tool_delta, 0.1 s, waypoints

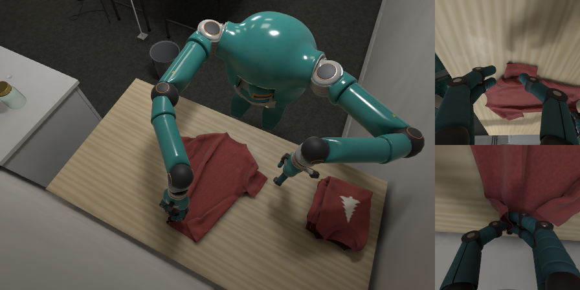R -148 898 174, -22 94 -26, 91 10 -40, 0, tips 0 -5 143, 12 7 145, -12 8 145. L 233 840 307, -16 98 8, -52 -1 -85, 39, tips 0 28 146, 12 -27 147, -12 -27 147. Base. Camera 950, 1 90 44, 100 -1 0

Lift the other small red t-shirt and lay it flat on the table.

R495483499489498482501t500507497i500493497m500494497 L499500500500500500499t500500500i500501500m500500500 B500500500
